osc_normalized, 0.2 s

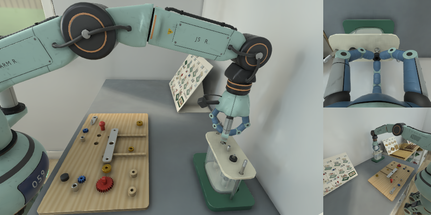R 684 -11 164, 1 0 -100, 50 86 1, 15, tips 0 -16 131, 13 7 132, -14 8 132. Base. Camera 442 -410 492, 9 86 -49, 100 -8 4

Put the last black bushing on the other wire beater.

[-0.002, 0.000, -0.026, 0.000, 0.000, 0.000, 0.99, 0.000, 0.000, 0.000, 0.000, 0.000, 0.000, 0.000, 0.000, 0.000, 0.000, 0.000, 0.000]
